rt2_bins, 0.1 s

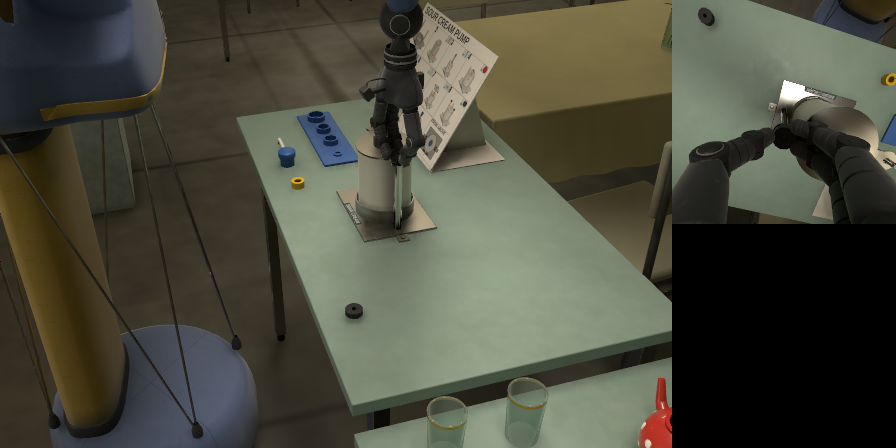R 616 -246 186, 0 0 -100, -34 94 0, 19, tips 0 -23 176, 15 17 178, -15 19 178. Base. Camera 336 -1520 876, 10 83 -55, 99 -14 -3

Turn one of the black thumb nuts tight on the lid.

0 128 128 128 128 128 91 248 128 128 128 128 128 128 128 128 128 128 128 128
